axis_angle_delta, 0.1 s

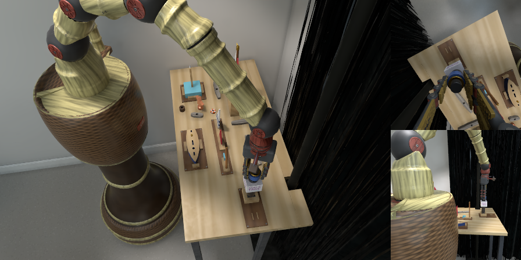R 691 -119 200, 0 1 -100, -100 1 0, 39. Camera 710 -625 1098, -24 56 -80, 95 30 -7

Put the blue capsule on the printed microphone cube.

position: 0.0 0.0 0.0; rotation: 0.53 -0.72 0.45 0.1; gripper: 0.0
